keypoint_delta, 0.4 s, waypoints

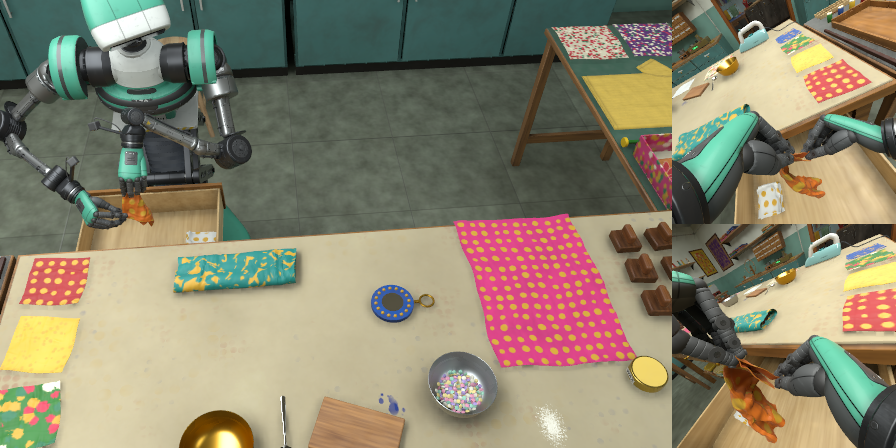R -618 1381 1249, 85 50 17, 19 0 -98, 0, tips 14 41 126, 22 50 126, 4 50 126, -13 47 122, -28 49 109. L -591 1300 1269, -21 98 -3, -18 0 98, 0, tips 15 -40 125, 22 -50 126, 3 -50 126, -13 -47 122, -28 -49 110. Base. Camera 2270, 1 75 66, 100 -1 0

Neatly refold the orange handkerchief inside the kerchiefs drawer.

R505497503499501500499501500t502516495i498491497m500497498r500501500l500501500 L500500500t501487496i498508497m500503498r500500500l500500500 B500500500
